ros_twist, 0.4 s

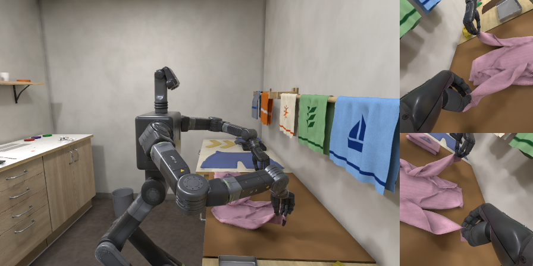R 510 -248 902, 2 5 -100, 51 86 5, 0, tips 15 43 121, 21 57 124, 4 55 124, -13 54 122, -28 56 109. L 500 118 941, 0 0 -100, -52 86 0, 0, tips 15 -44 122, 22 -56 125, 4 -56 124, -13 -52 122, -28 -54 110. Base. Camera 253 -1152 1390, -6 98 -18, 100 6 -1

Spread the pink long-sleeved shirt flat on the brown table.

right_twist: {linear: {x: -0.022, y: -0.060, z: 0.003}, angular: {x: -0.06, y: 0.03, z: -0.33}}
right_gripper: {position: 0.000}
right_thumb: {thumb_x: 0.000, thumb_y: 0.000, thumb_z: 0.000}
right_index: {index_x: 0.000, index_y: 0.000, index_z: 0.000}
right_middle: {middle_x: 0.000, middle_y: 0.000, middle_z: 0.000}
right_ring: {ring_x: 0.000, ring_y: 0.000, ring_z: 0.000}
right_little: {little_x: 0.000, little_y: 0.000, little_z: 0.000}
left_twist: {linear: {x: -0.016, y: 0.109, z: 0.013}, angular: {x: 0.00, y: -0.01, z: 0.27}}
left_gripper: {position: 0.000}
left_thumb: {thumb_x: 0.000, thumb_y: 0.000, thumb_z: 0.000}
left_index: {index_x: 0.000, index_y: 0.000, index_z: 0.000}
left_middle: {middle_x: 0.000, middle_y: 0.000, middle_z: 0.000}
left_ring: {ring_x: 0.000, ring_y: 0.000, ring_z: 0.000}
left_little: {little_x: 0.000, little_y: 0.000, little_z: 0.000}
cmd_vel: {linear: {x: 0.000, y: 0.000}, angular: {z: 0.000}}
